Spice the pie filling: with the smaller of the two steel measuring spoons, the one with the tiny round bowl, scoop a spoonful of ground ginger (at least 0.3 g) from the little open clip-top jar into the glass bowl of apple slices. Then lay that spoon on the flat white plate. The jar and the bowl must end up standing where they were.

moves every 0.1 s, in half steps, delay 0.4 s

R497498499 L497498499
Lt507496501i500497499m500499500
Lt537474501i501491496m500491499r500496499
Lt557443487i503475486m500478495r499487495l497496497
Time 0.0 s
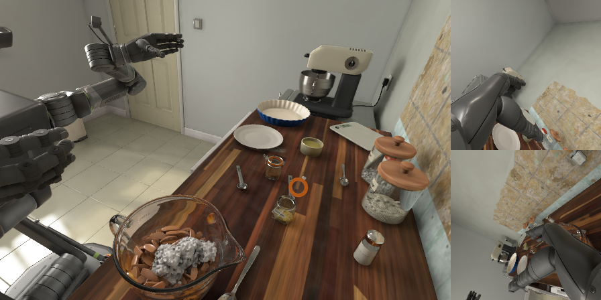C532 R443534311534493594594512467096t515488623i521606624m504606625r487607622l472604602e394613272 L460533448595502468468530410096t515512623i521394624m504394625r487393622l472396602e402581507

Lt548419466i505470479m500462483r497472485l494491493
Lt508415454i504473478m500466480r496470480l490484486
Lt485441465i503485485m500480484l491484485
Lt480471482i501495495m501492492r498491492l495493493
Lt489491496i499501501m500499499l498498497
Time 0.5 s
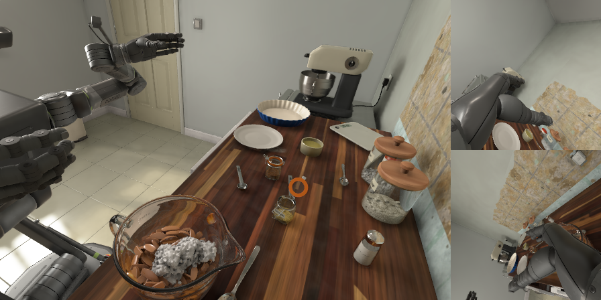C532 R443534311534493594594512467096t515488623i521606624m504606625r487607622l472604602e394613272 L460533448595502468468530410088t554486623i522384620m504382624r487387620l471395602e402581507

Lt496507506i493524518m499521515r500510509l499502501
Lt493522512i491558527m499575519r502553522l502524513
Lt483535510i493577518m502600483r506592498l510562506
Lt471543500i497559504m503576454r507584457l515573475
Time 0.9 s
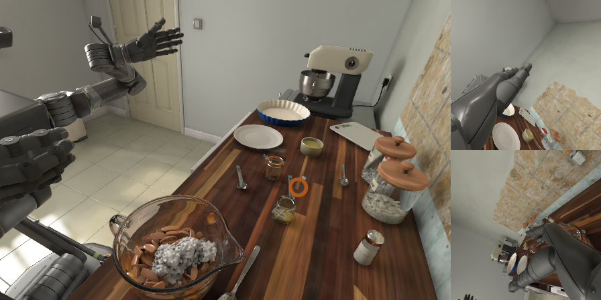C532 R443534311534493594594512467096t515488623i521606624m504606625r487607622l472604602e394613272 L460533448595502468468530410031t563400576i526360602m504348603r483357600l462380589e402581507

Lt472536494m503530456r504544450l512549458
Lt481522493l507515468
Lt491509496i501503499r500501492l503501488
Lt496502497r500500495l501500495
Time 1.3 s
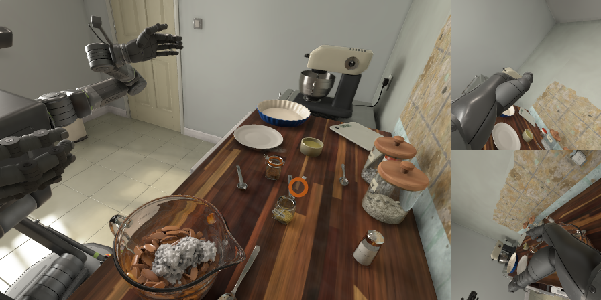C532 R443534311534493594594512467096t515488623i521606624m504606625r487607622l472604602e394613272 L460533448595502468468530410000t550419588i516417629m503427619r487416620l466414606e402581507

L502500495503500501500t499501499i500501500m500500499l500499496
L510504488505502502500t499500499
L523512476512504504500i500499500
L536520465518506508500
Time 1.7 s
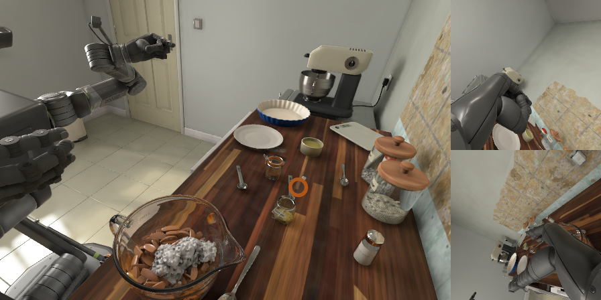C532 R443534311534493594594512467096t515488623i521606624m504606625r487607622l472604602e394613272 L460533448595502468468530410000t523455582i517451625m506456575r490460570l478462564e402581507

L551528453523508511500
L562536444528508513500i500501500
L569542438528510513500i500502500
L570544437528510513500i500501500e543508467
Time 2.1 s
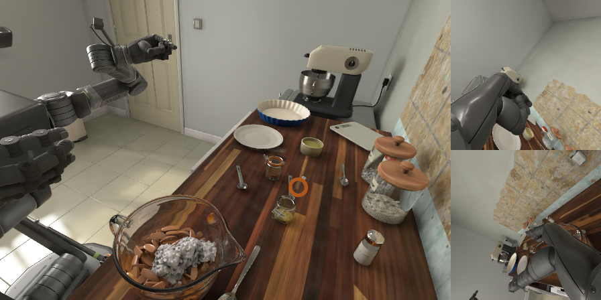C532 R443534311534493594594512467096t515488623i521606624m504606625r487607622l472604602e394613272 L463535445594506466467534412000t521456581i517452624m506456574r490460566l478461560e404581506

L571544439528510513500i500499500e540506466
L569542440526508512500e542504463
L571546439526508512500e542506459
L572546441526508512500i499498501e540510459
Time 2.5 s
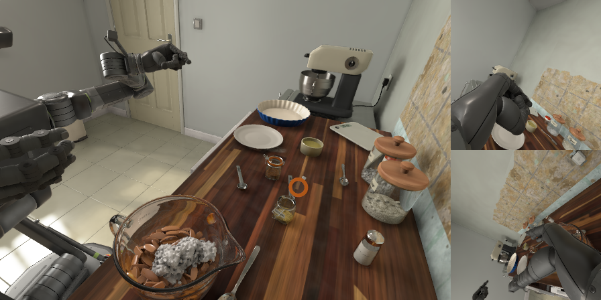C532 R443534311534493594594512467096t515488623i521606624m504606625r487607622l472604602e394613272 L476543434591521463458546422000t521456581i518453624m506456574r490460566l478461560e413583500

L572548441526508512500i499498501e539506455
L573550443526508512500
L569548444523510511500
L569550444523510511500
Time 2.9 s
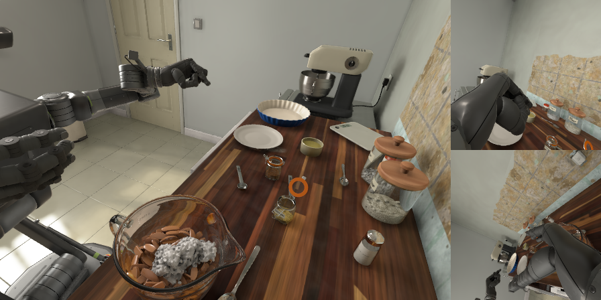C532 R443534311534493594594512467096t515488623i521606624m504606625r487607622l472604602e394613272 L492554421585537463448556436000t521456580i518454624m506456574r490460566l478461560e422584492

L571552445526508512500e533500447
L572552447526508512500e532496443
L572550447526508512500e531498439
L572554447526508514500e528498434
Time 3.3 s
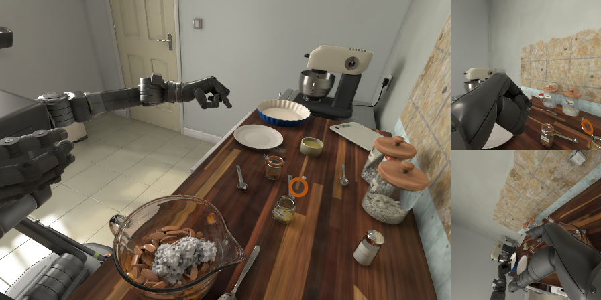C532 R443534311534493594594512467096t515488623i521606624m504606625r487607622l472604602e394613272 L508566408579551466439562451000t521456580i517453624m506456574r490460566l478461560e430586482

L570554448526508512500e527498430
L571556450526510512500e525498424
L572560452523508511500e521502419
L569558457521506509500
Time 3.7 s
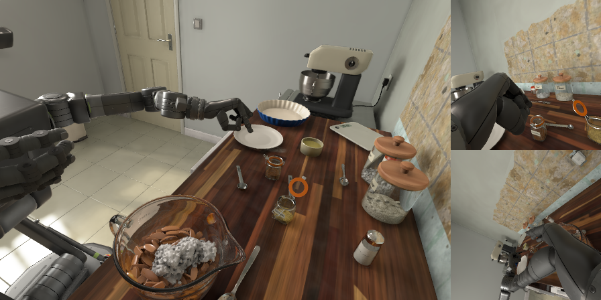C532 R443534311534493594594512467096t515488623i521606624m504606625r487607622l472604602e394613272 L524578396572564473430564468000t521456580i517453624m506456574r490460566l478461560e437586469

L562558462515506507500
L555552469510504505500
L540540481
L524526491502500499500
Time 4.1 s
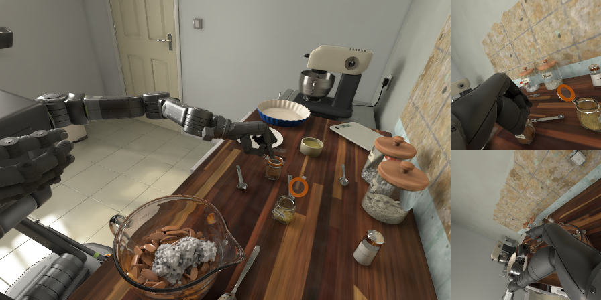C532 R443534311534493594594512467096t515488623i521606624m504606625r487607622l472604602e394612272 L540592385564575482423562485000t521456580i517453624m506456574r490460566l478461560e443585453

L512514498
hold
L499498503
hold
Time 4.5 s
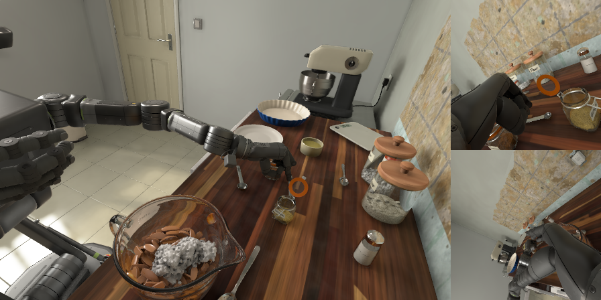C532 R443534310534493594594512467096t515488623i521606624m504606625r487607622l472604602e394613272 L552604378560579488420559493000t521456580i517453624m506456574r490460566l478461560e445588437

hold
hold
hold
L497496503
L495494504
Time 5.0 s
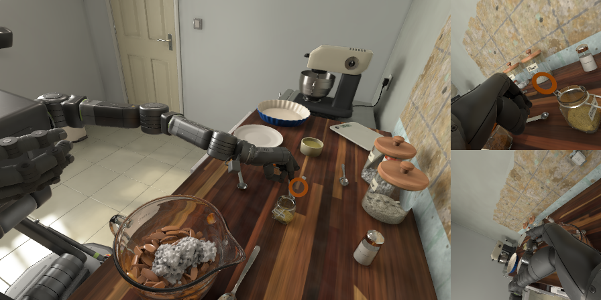C532 R443534310534493594594512467096t515488623i521606624m504606625r487607622l472604602e394612272 L554606378560579488420560493000t521456580i517453624m506456574r490460566l478461560e445589434

hold
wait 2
L498500501
L497502499
L497506497497500499500
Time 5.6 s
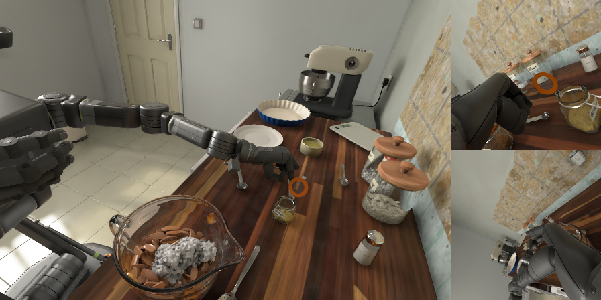C532 R443534310534493594594512467096t515488623i521606624m504606625r487607622l472604602e394613272 L553605378560579488420560493000t521456580i517453624m506456574r490460566l478461560e445588435

L497508497497502497500
L497510497497502497500
L497508499499500496500
L499506496499500496500
L498506494499502496500
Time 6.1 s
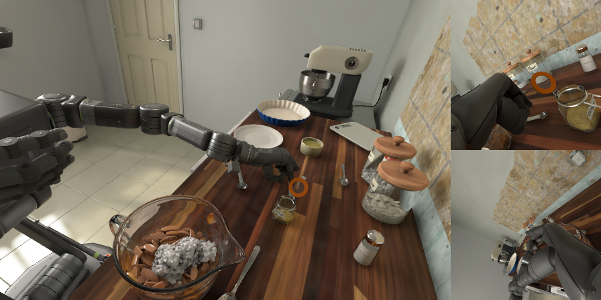C532 R443534310534493594594512467096t515488623i521606624m504606625r487607622l472604602e394613272 L553607377561578487421560493000t521456580i517453624m506456574r490460566l478461560e445589434

L497508497497502497500
L497508497
L499508498
L499506496
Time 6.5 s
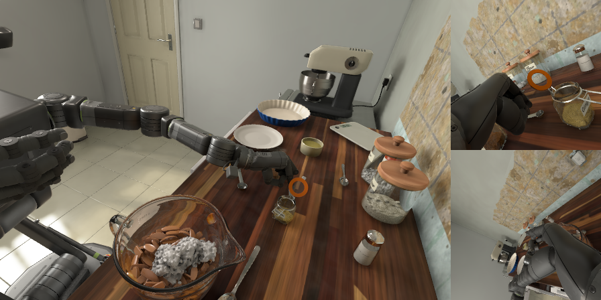C532 R443534310534493594594512467096t515488623i521606624m504606625r487607622l472604602e394613272 L553609376562577486422562493000t521456580i517453624m506456574r490460566l478461560e445591434

L499508496
L499508496
L497508497
L497508497
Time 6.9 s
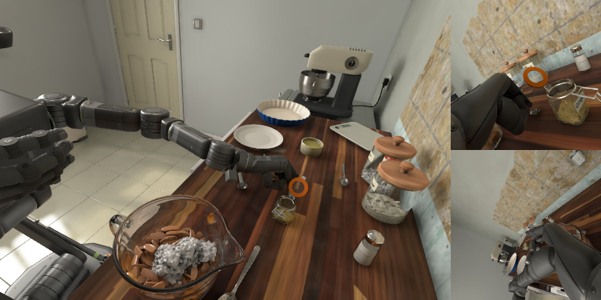C532 R443534310534493594594512467096t515488623i521606624m504606625r487607622l472604602e394613272 L553611375563576484423563492000t521456580i517453624m506456574r490460566l478461560e444593434

L497508499e499498492
L498508501
L497508503
L496512501
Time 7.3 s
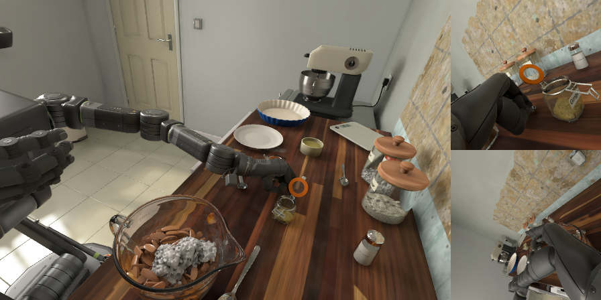C532 R443534310534493594594512467096t515488623i521606624m504606625r487607622l472604602e394613272 L553613374563576484423563492000t521456580i517453624m506456574r490460566l478461560e444594433

L499512503500498500500
L499496503500500500500
hold
Li501503499
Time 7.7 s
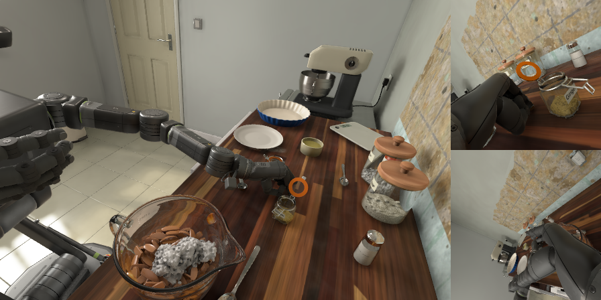C532 R443534310534493594594512467096t515488623i521606624m504606625r487607622l472604602e394612272 L553615373563576484423563492000t521456580i517451625m506456574r490460566l478461560e444594432

hold
hold
hold
Li499499500
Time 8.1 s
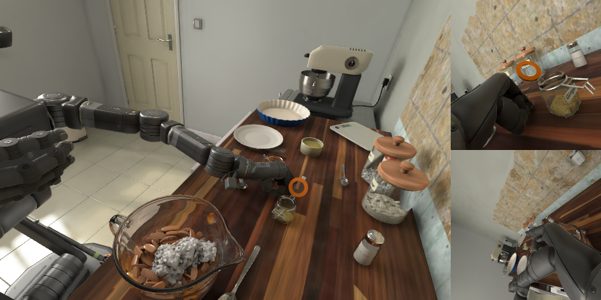C532 R443534310534493594594512467096t515488623i521606624m504606625r487607622l472604602e394613272 L554615373564576484423563493000t521456580i517452625m506456574r490460566l478461560e444594432

L496500501
L494500500501504502500
L490500502501510504500i499498501
L483500500502516506500i500499500
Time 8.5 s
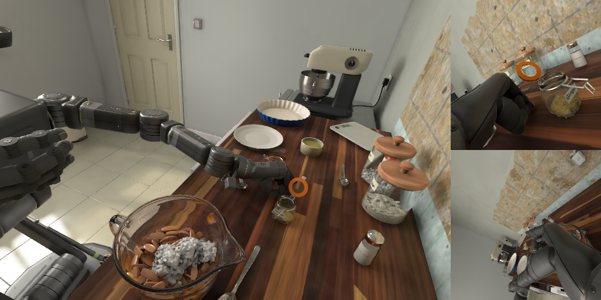C532 R443534310534493594594512467096t515488623i521606624m504606625r487607622l472604602e394613272 L553615373563576484423563492000t521456580i518453624m506456574r490460566l478461560e444594432

L476500498502522506500i499498500
L469500497505528507500
L460500496505532509500i500499500
L448500492505532509500
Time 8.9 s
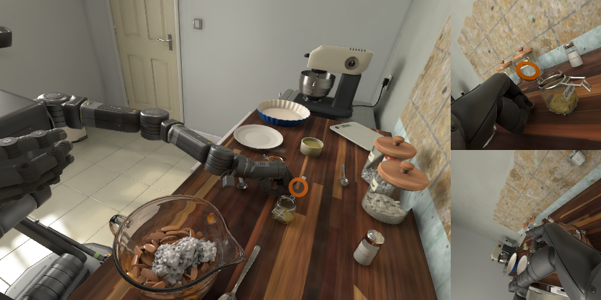C532 R443534310534493594594512467096t515488623i521606624m504606625r487607622l472604602e394613272 L552615373561577482422562497000t521456580i517452625m506456574r490460566l478461560e444594434

L439500491505530507500e494480553
L434500489504526505500
L434500489504520505500
L432500485503516503500
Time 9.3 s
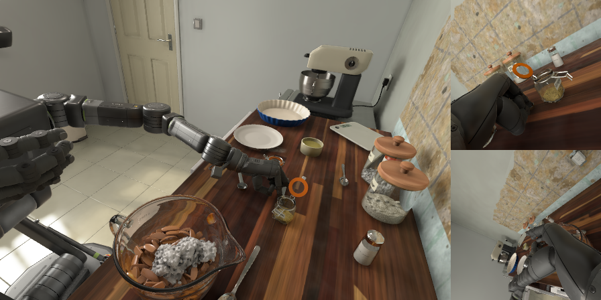C532 R443534310534493594594512467096t515488623i521606624m504606625r487607622l472604602e394613272 L545615371553581473420558515000t521456580i517452624m506456574r490460566l478461560e444593444

L432500483503512501500i499499500
L433500480503508501500
L436500477i499498500
L436500471e497504503
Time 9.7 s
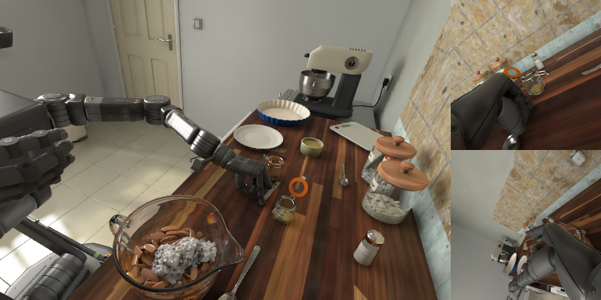C532 R443534311534493594594512467096t515488623i521606624m504606625r487607622l472604602e394613272 L531615368545583467422555530000t521456580i517452624m506456574r490460566l478461560e442590454

L437500468500502500500e499504498
L438500466e503506490
L443500462500500500500i499497500e506508481
L450500457e507506474
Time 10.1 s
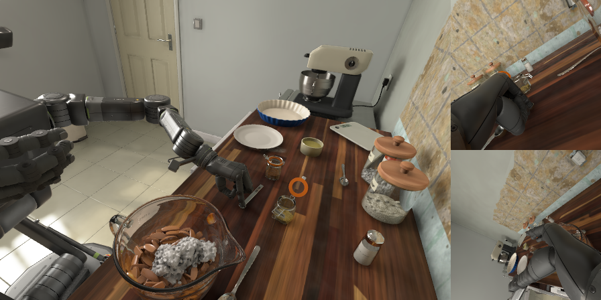C532 R443534311534493594594512467096t515488623i521606624m504606625r487607622l472604602e394613272 L517615364543583466423554535000t521456580i517452624m506456574r490460566l478461560e441591459

L456500457i499497500
L468500465i499496500
L480494475501502502500
L492484490i499496501
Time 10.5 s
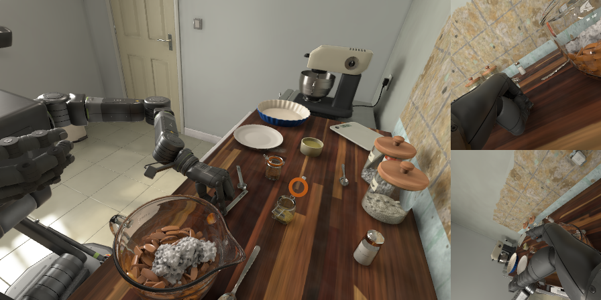C532 R443534311534493594594512467096t515488623i521606624m504606625r487607622l472604602e394613272 L505615356544583466424554535000t521456580i517452625m506456574r490460566l478461560e441592458

L498474501501502502500
L505470507503506507500i500499500
L512472510507510512500
L518480514511514519500
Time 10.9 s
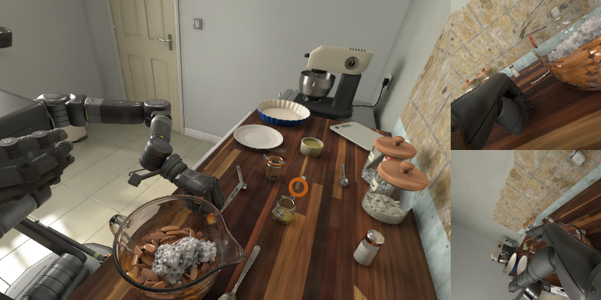C532 R443534310534493594594512467096t515488623i521606624m504606625r487607622l472604602e394613272 L499615349543584466423553536000t521456580i517452625m506456574r490460566l478461560e443593453

L521490516513518523500i500498501
L523492517512520526500i500498501
L523494517512518526500e502466482
L521492516514518525500
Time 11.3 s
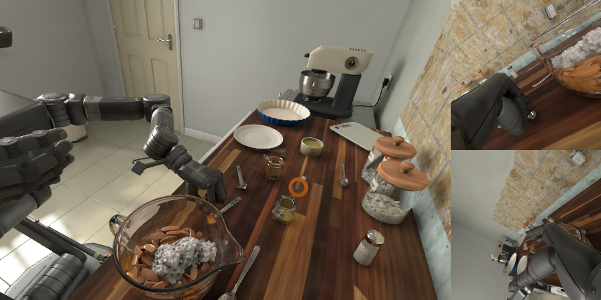C532 R443534310534493594594512467096t515488623i521606624m504606625r487607622l472604602e394612272 L501610350535588467422547542000t521456580i518454624m506456574r490460566l478461560e443588453

L521492516514520525500
L520494514514520525500
L520494514513518523500
L515496511510516520500
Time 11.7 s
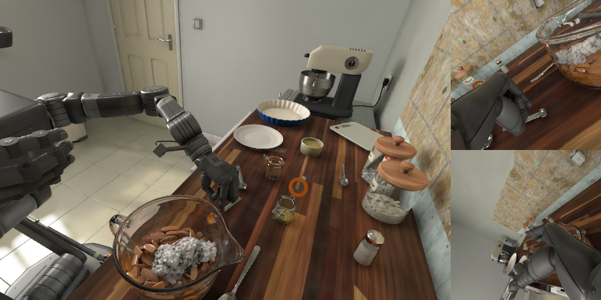C532 R443534310534493594594512467096t515488623i521606624m504606625r487607622l472604602e394613272 L505609354514595473422527556000t521456580i518452625m506456574r490460566l478461560e443580451

L511496511508514514500
L507498508506510511500
L504496505
L499496503503502501500
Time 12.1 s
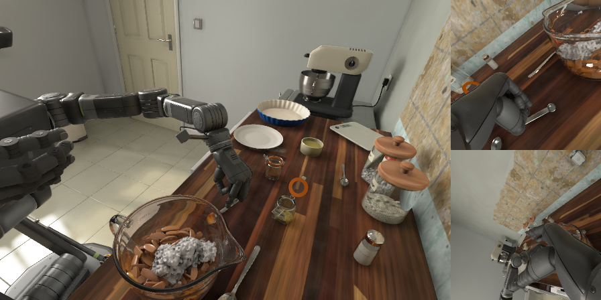C532 R443534310534493594594512467096t515488623i521606624m504606625r487607622l472604602e394613272 L509608357493598482427507568000t521456580i518452625m506456574r490460566l478461560e444578442

hold
L499498503500500500500
L499500503
Lt500500501i499499500
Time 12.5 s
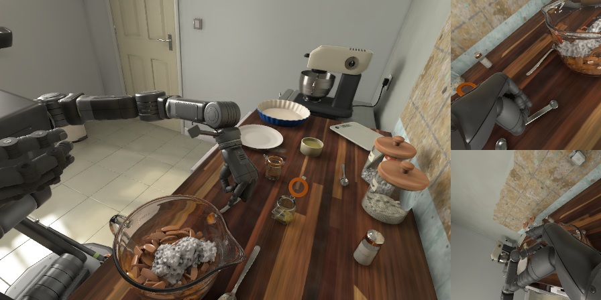C532 R443534310534493594594512467096t515488623i521606624m504606625r487607622l472604602e394612272 L511608358485598486431500573000t521456580i518452625m506456574r490460566l478461560e444577434

Lt500499511i498487503
Lt497512533i497467504
Lt495539542i498458502l501500500
Lt495551529i500463498
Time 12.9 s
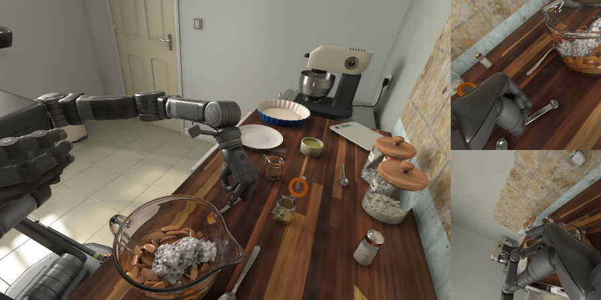C532 R443534310534493594594512467096t515488623i521606624m504606625r487607622l472604602e394612272 L511608358485598486431500573000t521456580i518452625m506456574r490460566l478461560e444577433

Lt498540509i501473495
Lt499522498
Li500494498
hold
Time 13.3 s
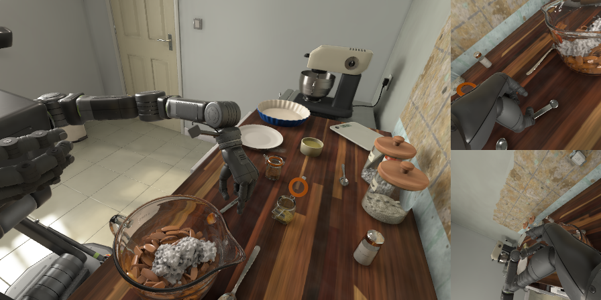C532 R443534310534493594594512467096t515488623i521606624m504606625r487607622l472604602e394613272 L511608358485598486431500573030t517480622i515414628m506456574r490460566l478461560e444577433

Lt500493501i500505501
Lt500486501i500510501
L497500503t500486499i500514500
L498502505500498500500t500489494i500514493
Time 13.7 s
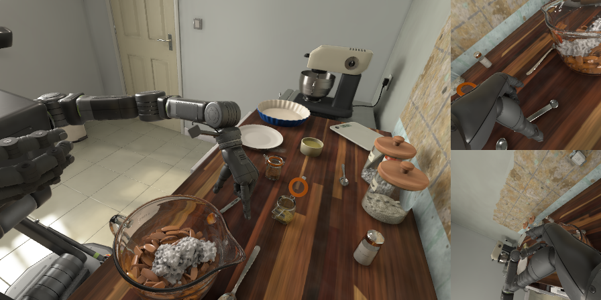C532 R443534310534493594594512467096t515488623i521606624m504606625r487607622l472604602e394613272 L511608358485598486431500573071t515511623i515395624m506456574r490460566l478461560e444577433

L498504505t500490488i500514486
L498504505500498500500t501489485i501511485
L496506508t501490488i501510490
L496506508500498500500t501488493i501510496
